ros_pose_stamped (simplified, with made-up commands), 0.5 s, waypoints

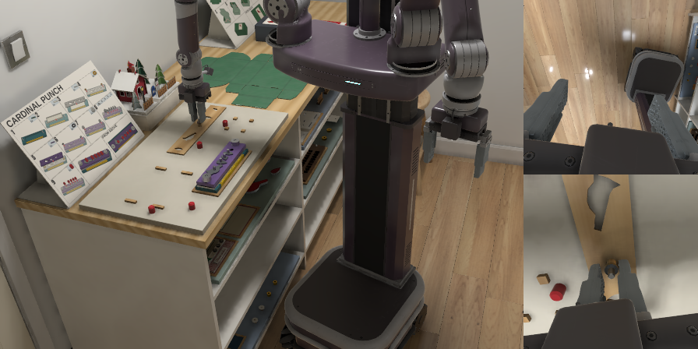R 119 -536 57, 0 0 -100, 28 -96 0, 20. L 364 423 340, 0 0 -100, 0 -100 0, 94. Base. Camera 1393 782 1048, -63 -53 -56, -60 80 -7
right_pose: {position: {x: 0.1189, y: -0.5362, z: 0.0568}, orientation: {x: -0.990, y: -0.142, z: 0.000, w: 0.001}}
right_gripper: {position: 0.0195}
left_pose: {position: {x: 0.3637, y: 0.4232, z: 0.3404}, orientation: {x: 1.000, y: 0.000, z: -0.001, w: 0.000}}
left_gripper: {position: 0.0940}
base: {forward: 0.0000, left: 0.0000, turn_left: 0.000}

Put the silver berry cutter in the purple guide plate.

right_pose: {position: {x: 0.1184, y: -0.5356, z: 0.0517}, orientation: {x: -0.990, y: -0.142, z: 0.000, w: 0.000}}
right_gripper: {position: 0.0000}
left_pose: {position: {x: 0.3642, y: 0.4239, z: 0.3399}, orientation: {x: 1.000, y: 0.000, z: 0.000, w: 0.000}}
base: {forward: 0.0000, left: 0.0001, turn_left: 0.000}
